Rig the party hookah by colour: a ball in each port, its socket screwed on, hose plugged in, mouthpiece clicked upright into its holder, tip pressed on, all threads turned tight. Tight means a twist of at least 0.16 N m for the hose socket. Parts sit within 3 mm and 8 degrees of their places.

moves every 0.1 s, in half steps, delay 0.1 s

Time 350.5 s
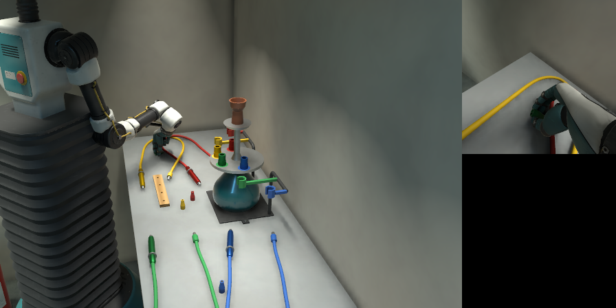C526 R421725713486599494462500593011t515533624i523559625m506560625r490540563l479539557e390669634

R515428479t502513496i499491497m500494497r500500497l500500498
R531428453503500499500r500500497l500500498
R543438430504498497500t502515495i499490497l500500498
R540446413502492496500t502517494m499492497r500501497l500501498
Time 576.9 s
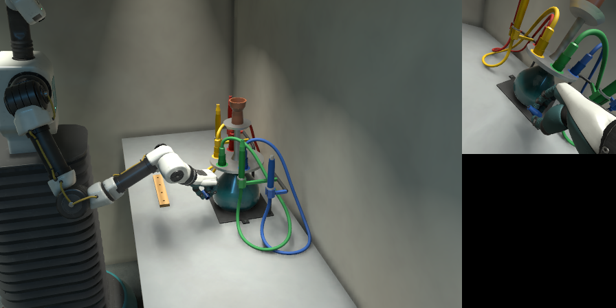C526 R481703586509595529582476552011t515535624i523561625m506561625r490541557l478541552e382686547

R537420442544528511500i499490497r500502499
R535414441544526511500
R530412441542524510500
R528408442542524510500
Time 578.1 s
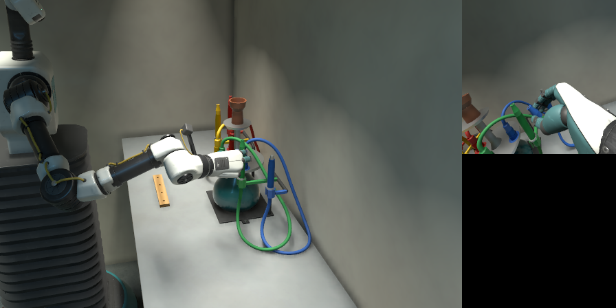C526 R507651553528538588595480478011t515535624i524561625m507561625r490543556l478541551e390657516

R592472505547522504500
R580476523542516506500
R565480531535510507500
R535486525519506503500
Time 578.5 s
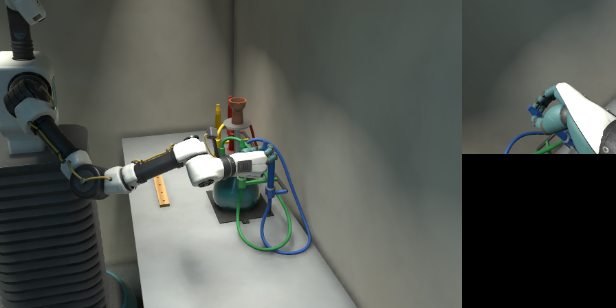C526 R526644552541509591591495460011t515535624i524561625m507561625r490543556l478541551e405659532

R510494512506502501500
hold
hold
Rt502519493m499489495
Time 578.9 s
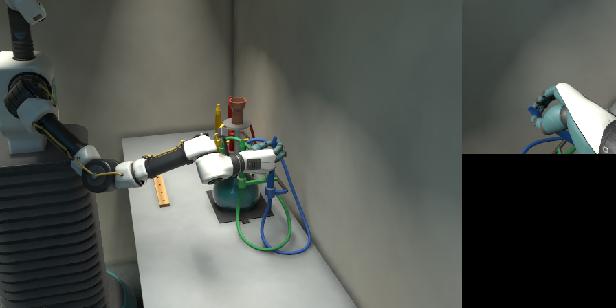C526 R531642555542501591591500458011t515535624i524561625m507561625r490543556l478541551e409658537

hold
hold
R495494504
hold
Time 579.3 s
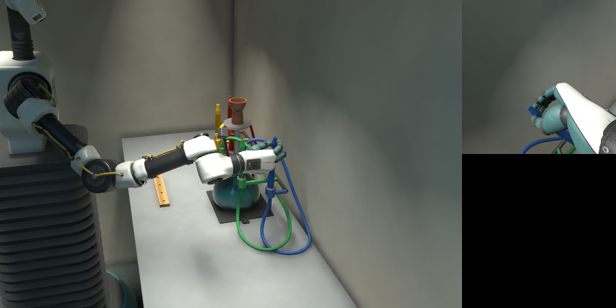C526 R531642555542502591591500458011t515535624i524561625m506561625r490543556l478541551e409658537

hold
hold
R492512503491500500500
R489526503484500501500
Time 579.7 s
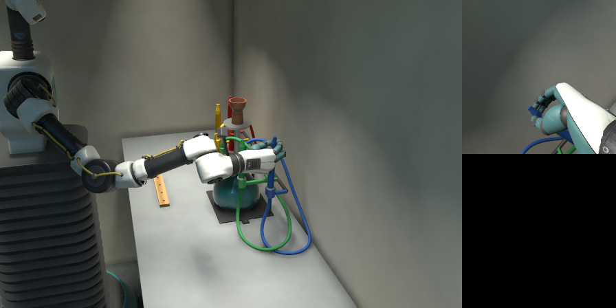C526 R531642555542502591591500458011t515535624i524561625m506561625r490543556l478541551e409658537

R490528502486500502500
R492520503493500501500
R495516502
R496512503
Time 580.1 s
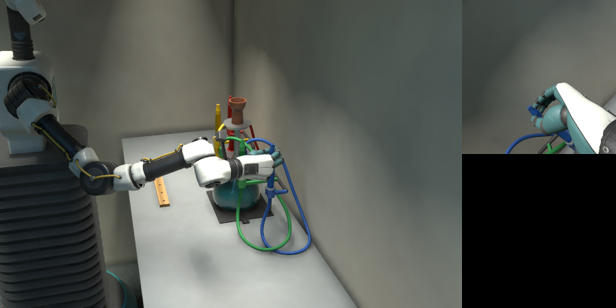C526 R530649555542510590591497458011t515535624i524561625m506561625r490543556l478541551e408660537

R496506503
hold
hold
R498502504t502522492i498488496m499488494
